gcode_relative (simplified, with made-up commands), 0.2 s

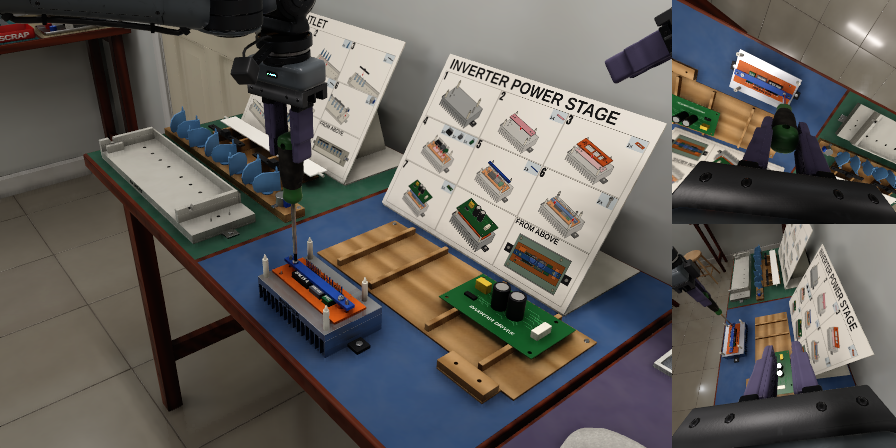R 462 -166 381, 12 76 -64, 99 -16 0, 22. L 249 172 246, 1 0 -100, -10 99 0, 31. Base. Camera -281 -431 601, 62 60 -51, 70 -72 -1

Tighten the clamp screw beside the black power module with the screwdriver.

T2 G91 G1 X-0.6 Y0.8 Z-0.4 A0.0 B-0.2 C-24.2 S22.4
